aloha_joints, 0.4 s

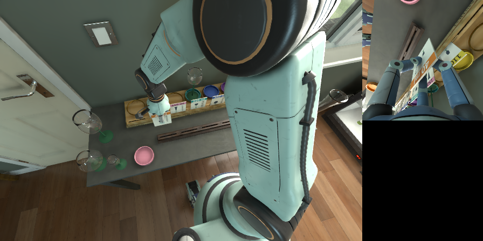R joints -28 22 115 -4 38 31, 366 204 138, -3 0 -100, 100 0 -3, 0, tips 0 -9 145, 5 3 145, -4 3 146. Torso joints 286. Base. Head -14 62. Camera 34 195 717, 45 -11 -88, -24 -97 0
[-0.488, 0.381, 2.011, -0.075, 0.669, 0.547, 0.00, 0.000, -0.009, 0.145, 0.005, 0.003, 0.145, -0.004, 0.003, 0.146, 0.286, 0.000, 0.000, 0.000, -0.240, 1.086]

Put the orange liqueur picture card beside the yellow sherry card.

[-0.639, 0.510, 1.771, -0.087, 0.778, 0.700, 0.32, 0.000, 0.022, 0.122, -0.031, -0.018, 0.106, 0.031, -0.018, 0.106, 0.286, 0.000, 0.000, 0.000, -0.238, 1.086]
